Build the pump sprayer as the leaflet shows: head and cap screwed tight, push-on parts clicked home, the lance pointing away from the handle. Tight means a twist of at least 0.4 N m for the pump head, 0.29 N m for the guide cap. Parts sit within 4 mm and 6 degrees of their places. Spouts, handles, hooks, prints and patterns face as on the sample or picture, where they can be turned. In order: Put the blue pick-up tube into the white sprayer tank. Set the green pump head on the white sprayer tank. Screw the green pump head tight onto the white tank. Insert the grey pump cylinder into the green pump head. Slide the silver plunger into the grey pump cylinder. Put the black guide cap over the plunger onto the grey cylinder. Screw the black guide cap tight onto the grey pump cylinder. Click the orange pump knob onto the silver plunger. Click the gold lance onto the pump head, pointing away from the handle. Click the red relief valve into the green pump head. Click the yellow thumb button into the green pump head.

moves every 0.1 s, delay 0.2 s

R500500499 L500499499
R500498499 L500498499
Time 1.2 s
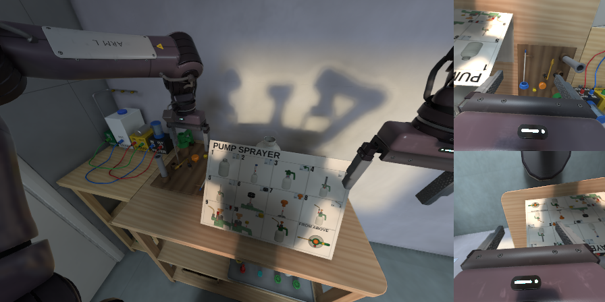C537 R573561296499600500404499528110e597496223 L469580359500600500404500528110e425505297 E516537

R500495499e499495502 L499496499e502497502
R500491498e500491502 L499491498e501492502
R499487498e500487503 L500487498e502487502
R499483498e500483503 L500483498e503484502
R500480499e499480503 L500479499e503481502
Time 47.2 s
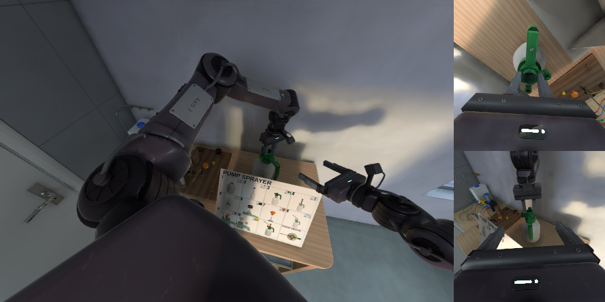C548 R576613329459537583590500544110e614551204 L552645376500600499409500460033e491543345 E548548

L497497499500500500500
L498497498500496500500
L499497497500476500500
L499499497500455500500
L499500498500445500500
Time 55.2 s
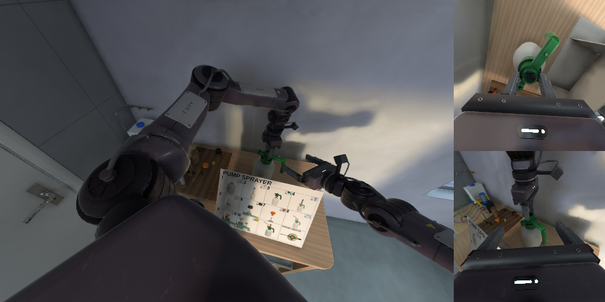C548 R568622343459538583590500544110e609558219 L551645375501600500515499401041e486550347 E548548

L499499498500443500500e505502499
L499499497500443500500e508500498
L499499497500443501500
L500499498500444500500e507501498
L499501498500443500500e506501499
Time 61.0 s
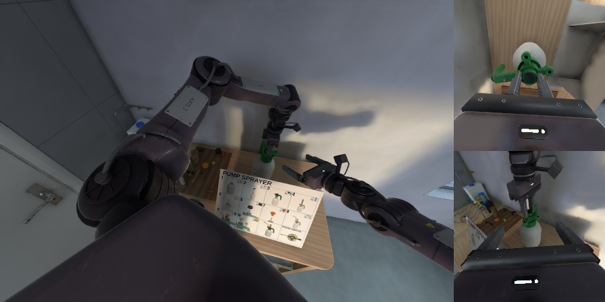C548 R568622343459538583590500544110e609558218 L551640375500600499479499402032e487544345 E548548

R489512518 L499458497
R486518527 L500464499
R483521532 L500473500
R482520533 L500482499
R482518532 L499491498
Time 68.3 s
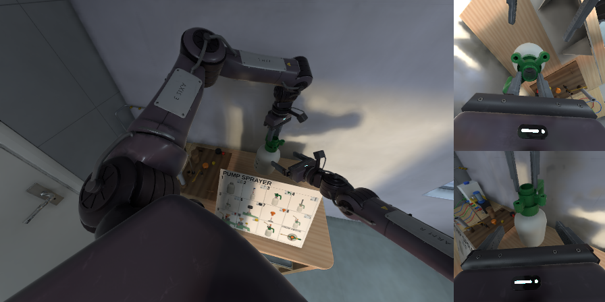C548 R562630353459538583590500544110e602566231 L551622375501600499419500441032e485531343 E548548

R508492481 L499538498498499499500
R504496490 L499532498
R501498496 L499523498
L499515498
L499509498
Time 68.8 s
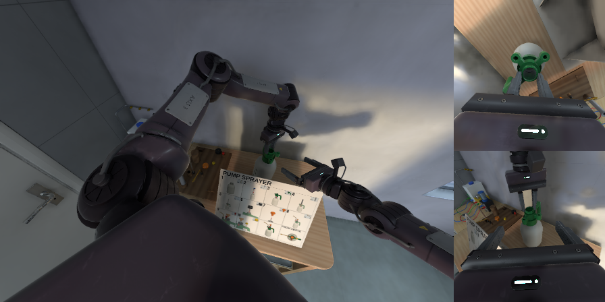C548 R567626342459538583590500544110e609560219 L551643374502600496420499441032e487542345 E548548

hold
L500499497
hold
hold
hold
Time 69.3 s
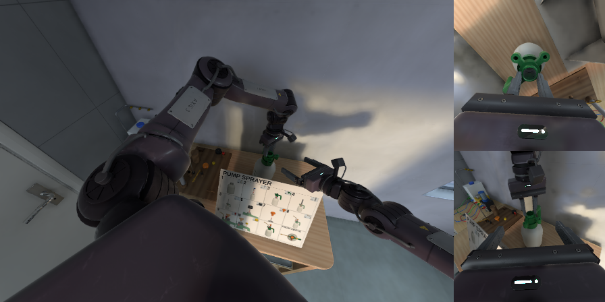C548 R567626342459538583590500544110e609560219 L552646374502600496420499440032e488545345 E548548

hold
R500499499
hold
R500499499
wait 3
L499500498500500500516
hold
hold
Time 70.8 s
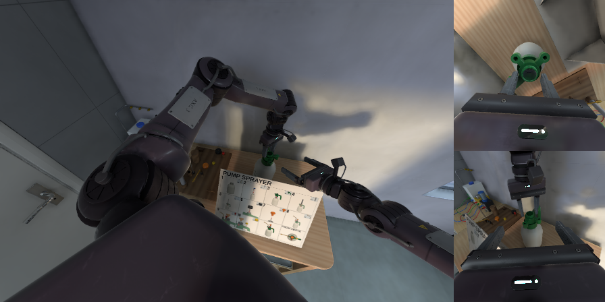C548 R567626343459538583590500544110e609560220 L552647374502600495420499440048e488545346 E548548

hold
hold
L499499499
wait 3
L498490497
L494482497500499500500
L477483495500495500500
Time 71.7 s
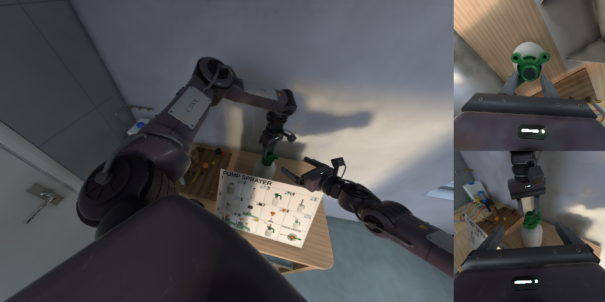C548 R567626343459538583590500544110e609560220 L551646375502600495420499441048e488545345 E548548

L458490493500490500503
L445497492500487501500e449504508
L440503492501486501500e446507504
L439506492501486501500
L440507491500486501500
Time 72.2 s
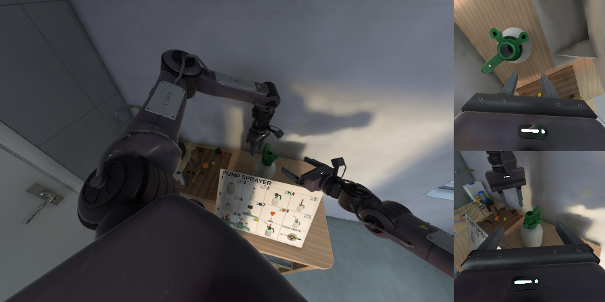C548 R567625343459538583590500544110e609560220 L532641372502600496430499429048e470542349 E548548

L440508490500486501500
L441509490500486501503
L440508491500486501500
L439508491500486501500
L440508491501486501500
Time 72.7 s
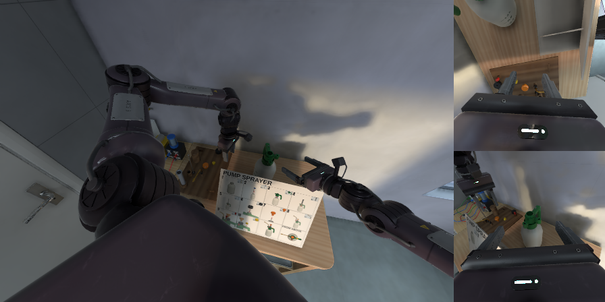C548 R568625343459538583590500545110e609560220 L500645368502600498452499413054e437548344 E548548

L440508490501485501500e457519468
L440508490500485501500e463510466
L439509491500486502500e467500466
L440510491501486501500e472497465
L442511492501486501500e477493468
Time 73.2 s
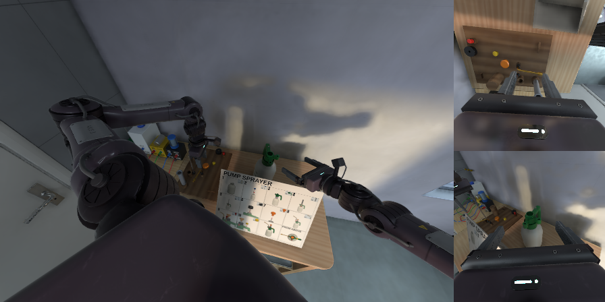C548 R568626343459538583590500544110e610561220 L467651364501600499478499403054e411559326 E548548

L448514493501488501500e484493474
L456518493501490501500e489497480
L475519496500494500500
L490517498500498500500
L499509499
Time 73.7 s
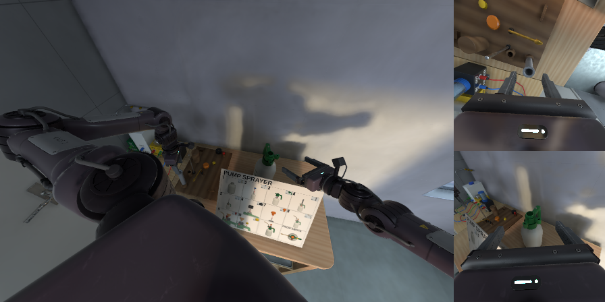C548 R568625343459538583590500544110e610560220 L439659361500600500500500400054e399556309 E548548

L501502498
hold
hold
hold
hold
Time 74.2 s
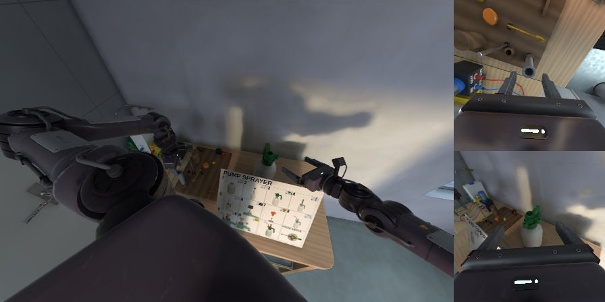C548 R568625343459538583590500544110e610560220 L438663361500600500500500400054e399556309 E548548

hold
hold
hold
hold
L500505499500500500493
L501512500
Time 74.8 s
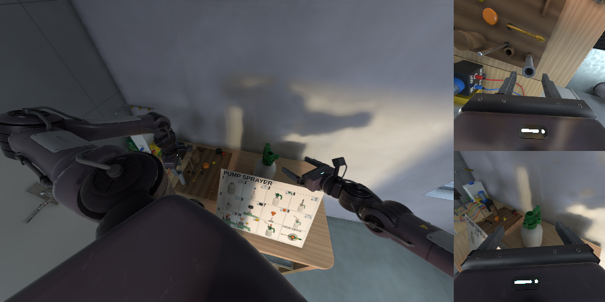C548 R568625343459538583590500544110e610560220 L438663361500600500500500400054e399556309 E548548

L501514500
L500511500
L500506499
L500501498
hold
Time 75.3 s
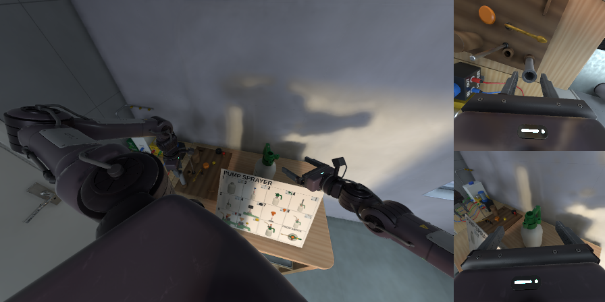C548 R568625343459538583590500544110e610560220 L438668361500600500500500400047e401556312 E548548

L500499498501499500493
L500499499
L500499499500500500493
hold
L500499499500500500493
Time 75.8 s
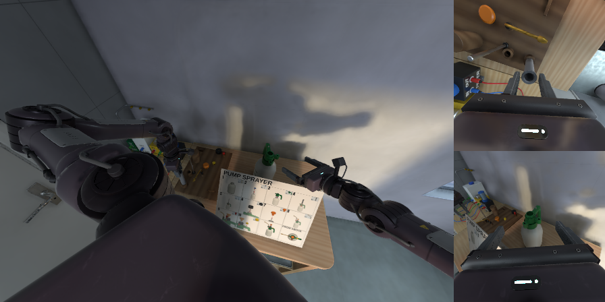C548 R568625343459538583590500544110e610560220 L438669361500600500501500400040e401556313 E548548

hold
L500499498500500500493
L500499498500500500504
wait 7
L501499499
hold
hold
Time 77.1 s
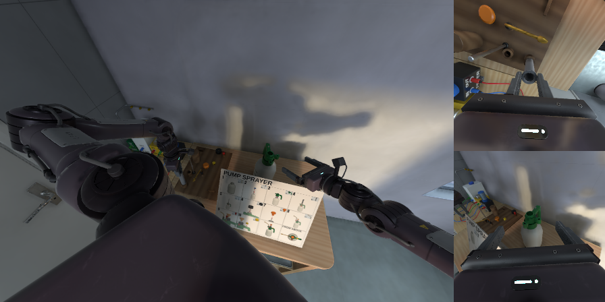C548 R568625343459538583590500544110e610560220 L438669361500600500501500400032e401556313 E548548

hold
L500490498e498503496
L500479499501500500500
L501468499503500501500
L504459500506500501500
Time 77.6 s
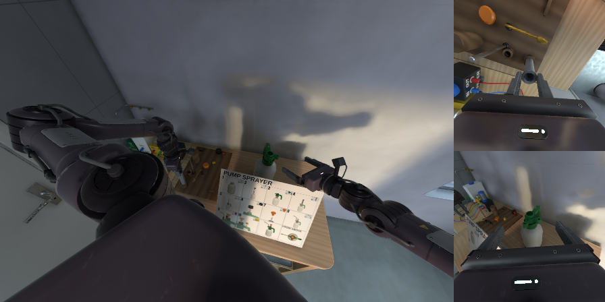C548 R568625343459538583590500544110e610560220 L439667361500600500501500400032e401557312 E548548

L514452502510500502500
Re499502502 L526450504513500503500e498488495
Re499503502 L541458506514500502500e505487510
L553470507513501499500
L560481508511501496500
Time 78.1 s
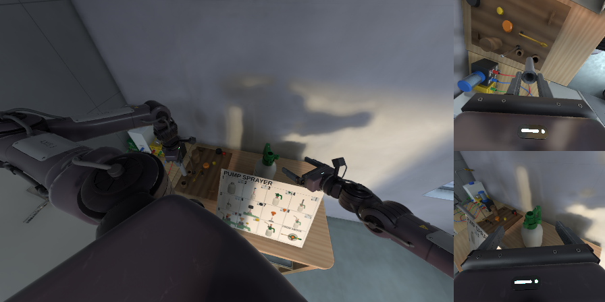C548 R568626343459538583590500545110e610561220 L445645363497599514501514401032e397554304 E548548

L562487508510501494500
L562489506507501493500
L562487505505501493500
L561483504503501493500
L560480503500501494500
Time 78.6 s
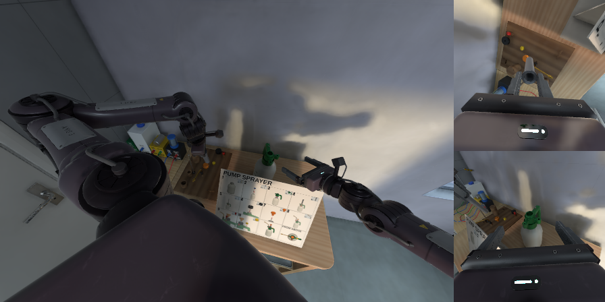C548 R568625343459538583590500544110e610561220 L476634368504594533501533406032e406553320 E548548

L559476503498501495500
L558472503497501496500
Re499501503 L555469503496501497500e548492529
L553467502494501498500e550479523
L551465501494501499500e553467518
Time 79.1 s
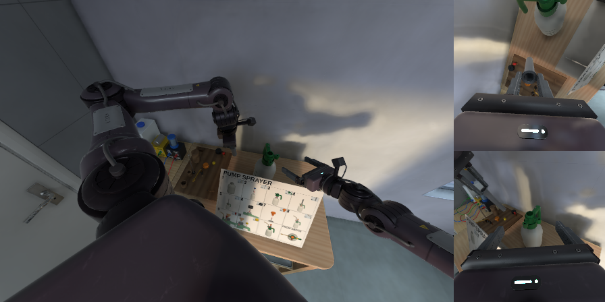C548 R568625343459538583590500544110e610561220 L509623371514593533503532405032e427555339 E548548

L549464501493501501500e556462512
L551465501492501503500e563459506
L551471501490500505500e570460498
L545486499488500508500e577467491
L536502498487500510500e578477484
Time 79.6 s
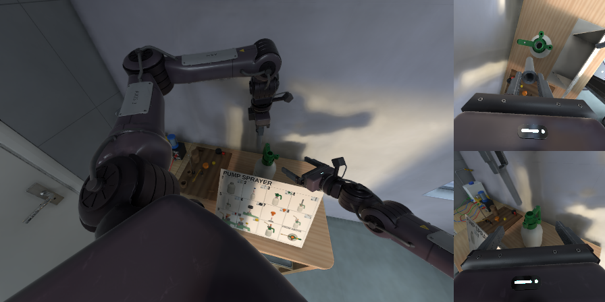C548 R568625343459538583590500544110e610561219 L538605372514597519502519402032e456538347 E548548

L521511498491500507500e557489486
L507514498496500503500e528498492
L498510498
hold
hold
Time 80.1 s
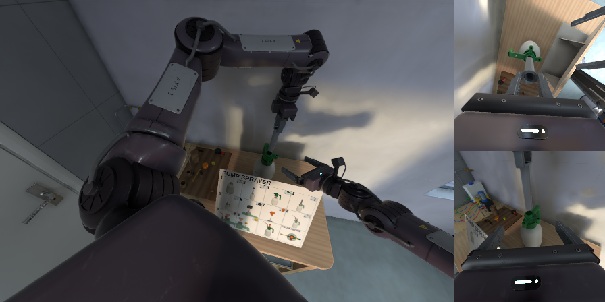C548 R567626343459538583590500544110e608561220 L553606372500600501501501400032e484527342 E548548

hold
hold
hold
hold
hold
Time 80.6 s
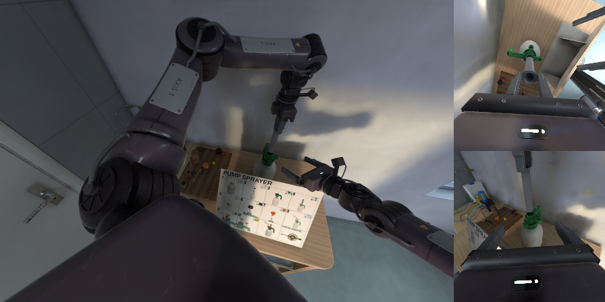C548 R568625343459538583590500544110e609561220 L553607373501600501501501400032e485527342 E548548

L498498498500500500500
hold
L500500498
L500505498
L499509499e505502499
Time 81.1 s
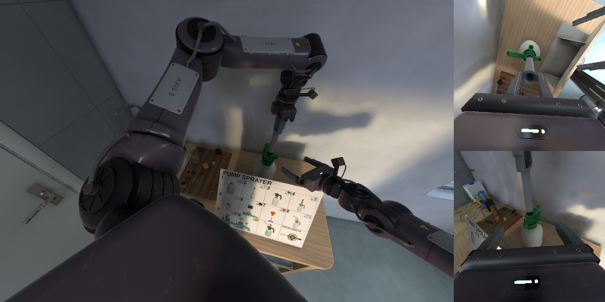C548 R567625343459538583590500544110e609561220 L553607373500600500501500400032e485527342 E548548

L498512499
L498513498
L498519498
L499524498
L499530498
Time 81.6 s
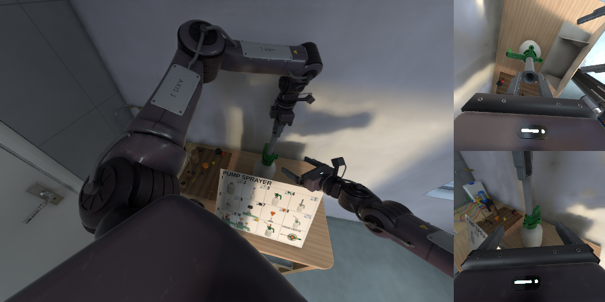C548 R567625343459538583590500544110e609561220 L553612373500600500501500400032e485528342 E548548

L500533498
L500534499
L499533498
L499531498
L499528498
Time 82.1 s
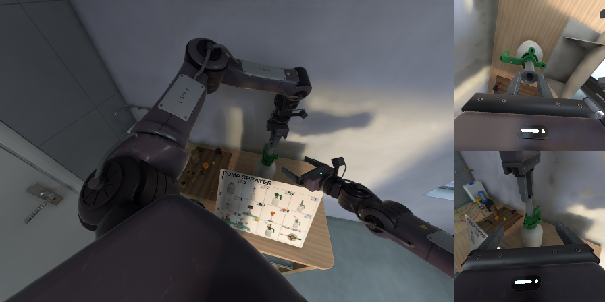C548 R567625343459538583590500544110e609561219 L553629373500600500501500400032e486536344 E548548

L499522498
L499514498
L500506498
hold
hold
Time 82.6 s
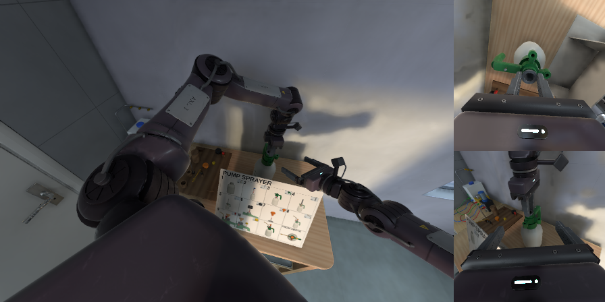C548 R567625343459538583590500544110e609561219 L553643373500600500501500400032e488544345 E548548

L499499498
L499499498500500500516
hold
hold
hold
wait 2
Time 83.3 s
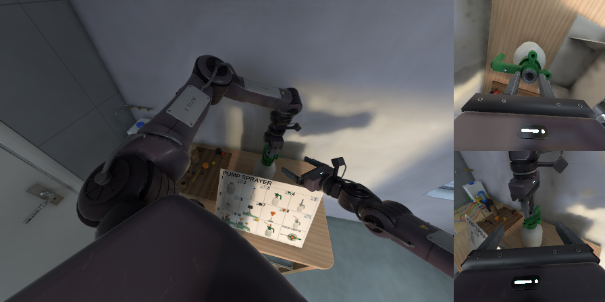C548 R567625343459538583590500544110e609561220 L553644373500600500501500400045e488544345 E548548

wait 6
L497492499503500497500
L494486500506500495497
L481488503510500493500
L467495505512500491500
L455503505512500491500e437512506
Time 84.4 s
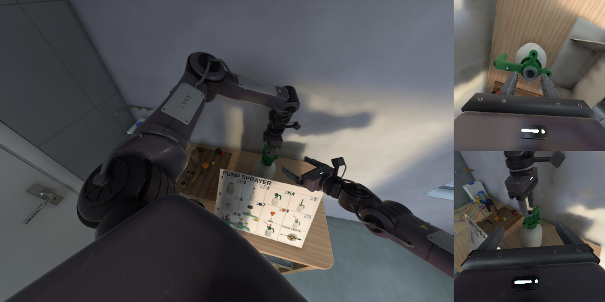C548 R567625343459538583590500544110e609561219 L551641373504600505501505400048e482542347 E548548

L447508505512500494494e434520500
L444511506510500497500e440520494
L445512505509500500496e446521489
L445510505507500502500
L442509505506500503497
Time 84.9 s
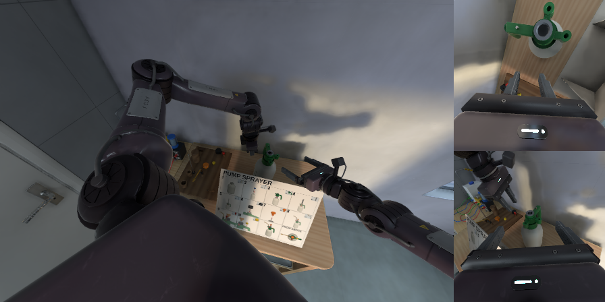C548 R568625343459538583590500545110e610561219 L528643377517595526503526404039e449547347 E548548

L442506504504499504500
L441504503502499505500
L440501503499499506500
L441499503497499507500
L442496502495499507500
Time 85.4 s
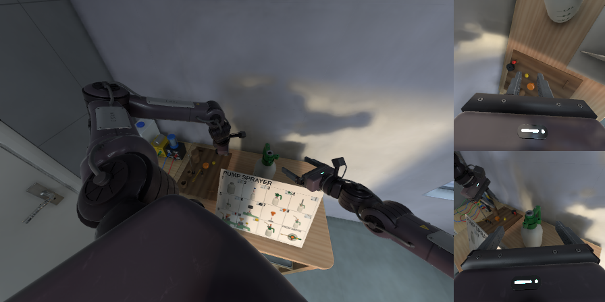C548 R568625343459538583590500545110e610561220 L496648380511593535501536407032e421556335 E548548

L442496501493499506497
L442496501490500505500e485510481
L444499500487500504500e491504489
L454504498484500501500e501494502
L466509497482500500500
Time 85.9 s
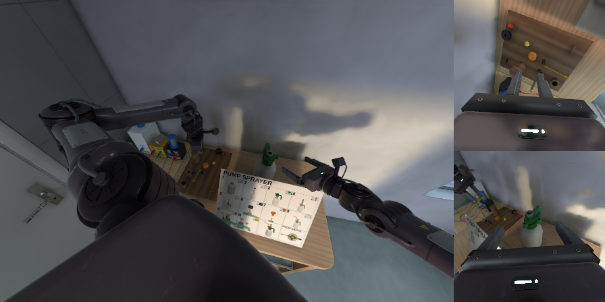C548 R568625343459538583590500544110e610561220 L464647382500597524499524403032e407561321 E548548

L483512498488500499500
L495513498494500500500
L500507497
hold
hold
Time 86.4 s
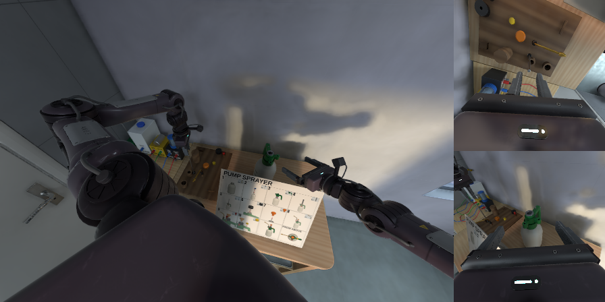C548 R568626343459538583590500544110e610561219 L449652382500600500498500400029e409558323 E548548

hold
hold
hold
hold
hold
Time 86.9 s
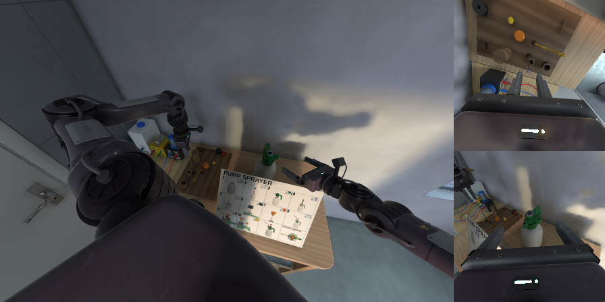C548 R568625343459538583590500544110e610561220 L449653382500600500498500400029e410558324 E548548

hold
hold
L500507499500500499493
L500515500500500499491
L500519500
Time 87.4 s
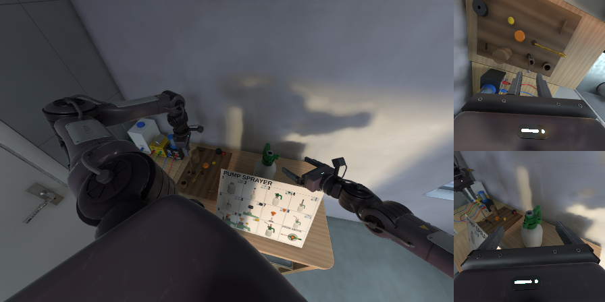C548 R568625343459538583590500544110e610561220 L449653382500600500498500400029e409558324 E548548

L500520500
L500518499
L500513498
L500507498
hold
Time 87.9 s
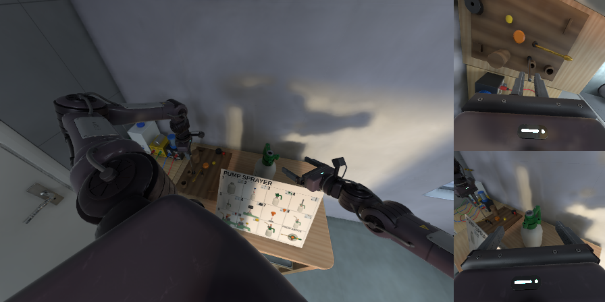C548 R568626343459538583590500544110e610561219 L449663382500600500498500400020e413558327 E548548

hold
L500498498500500500480
hold
L500499498
hold
hold
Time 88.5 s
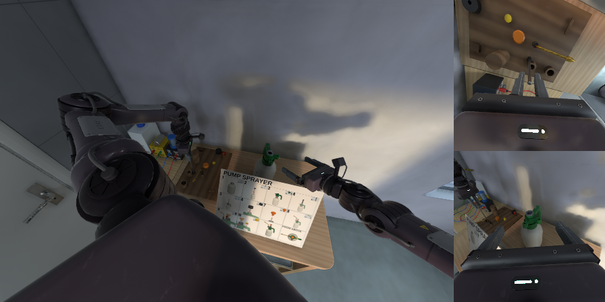C548 R568625343459538583590500544110e610561219 L449665382501600500498500400020e413558328 E548548

hold
hold
hold
L499489498
L500479499501500501500
L503472500505500501500
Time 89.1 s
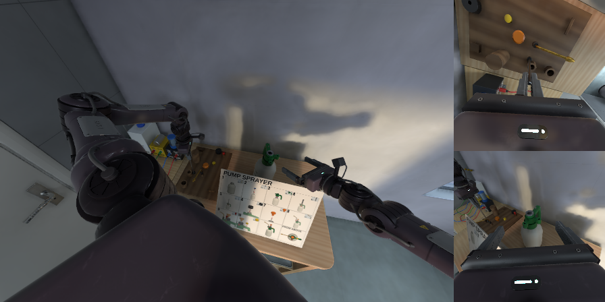C548 R568625343459538583590500544110e610561219 L449665382501600500498500400006e413558328 E548548

L509468501510500501500
L524466503514500501500
L539465506515500500500
L550465508514500498500
L555466508512500496500
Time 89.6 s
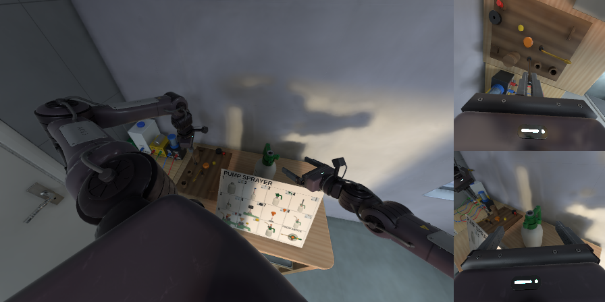C548 R568625343459538583590500544110e610561220 L457649384499599516498516401006e408558322 E548548

L556468506509500495500
L556468503507501495500
L557468501505501495500
L556469498502501494500
L556469495500501494500
